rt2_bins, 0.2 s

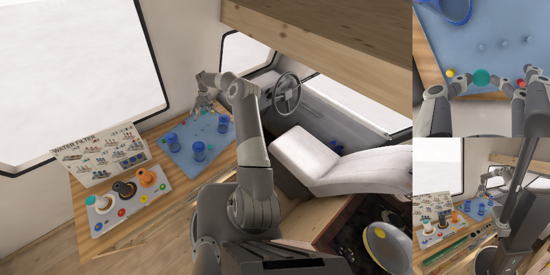R 766 136 114, 0 0 -100, -51 86 0, 36, tips 0 -31 175, 30 98 175, 0 28 177, -30 102 173. Base. Camera 11 153 898, 55 -2 -84, -5 -100 0

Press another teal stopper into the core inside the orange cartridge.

0 110 142 161 128 128 133 220 128 128 128 128 128 128 128 128 128 128 125 130 128 128 128
